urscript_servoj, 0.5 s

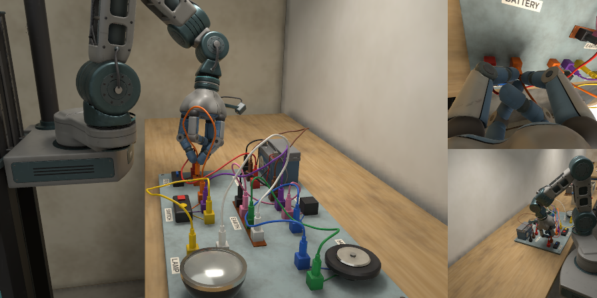R joints 59 -83 1 139 25 56 128, 337 -157 934, -19 -35 -92, -50 -77 39, 0, tips 0 -20 157, 11 0 156, 0 -23 109, -9 0 156. Torso joints 593. Base. Camera 250 -1026 1247, 16 93 -32, 99 -17 1
servoj([1.0233, -1.4511, 0.0217, 2.4256, 0.4370, 0.9764, 2.2371])
rq_move(255)
set_thumb([0.000, -0.020, 0.157])
set_index([0.011, 0.000, 0.156])
set_middle([0.000, -0.023, 0.109])
set_ring([-0.009, 0.000, 0.156])
set_torso([0.593])
set_base([0.000, 0.000, 0.0000])

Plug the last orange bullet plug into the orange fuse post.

servoj([1.1235, -1.5419, 0.1256, 2.3769, 0.4067, 0.9223, 2.2641])
set_index([-0.001, 0.000, 0.154])
set_middle([0.000, -0.023, 0.110])
set_ring([-0.002, 0.000, 0.156])
set_torso([0.592])
set_base([0.000, 0.000, -0.0003])
